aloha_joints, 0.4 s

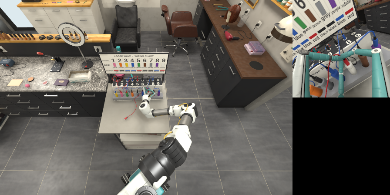R joints 26 64 -68 99 -20 -78 -90, 582 -569 1015, 64 -70 -31, -55 -13 -83, 0, tips 0 -1 166, 9 -1 166, -6 3 166. Torso joints 533. Base. Head -42 57. Camera 21 -53 2044, 40 -35 -84, -66 -75 0
[0.450, 1.117, -1.187, 1.722, -0.353, -1.364, -1.577, 0.00, 0.000, -0.001, 0.166, 0.009, -0.001, 0.166, -0.006, 0.003, 0.166, 0.533, 0.000, 0.000, 0.000, -0.725, 1.003]

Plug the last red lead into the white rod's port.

[0.447, 1.117, -1.189, 1.721, -0.356, -1.363, -1.572, 0.05, 0.000, 0.013, 0.158, -0.008, -0.004, 0.157, 0.008, -0.005, 0.156, 0.533, 0.000, 0.000, 0.000, -0.723, 1.003]
